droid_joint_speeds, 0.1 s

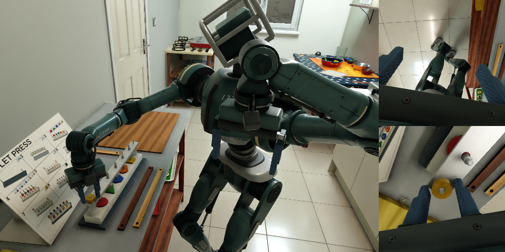R joints 75 8 -67 57 -115 99 131, 577 -60 124, 0 0 -100, -100 -6 0, 37. L joints 157 66 -120 104 -57 115 -111, 336 351 424, 0 0 -100, 50 -86 0, 110. Torso joints 395. Base. Camera 691 660 740, -51 -73 -47, -83 56 3

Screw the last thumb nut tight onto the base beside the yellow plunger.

[0.15, 0.01, 0.06, 0.06, 0.08, 0.17, 0.04, 0.66, 0.01, 0.01, 0.00, 0.01, 0.00, 0.00, 0.00, 0.00, 0.001, 0.000, 0.000, 0.00]
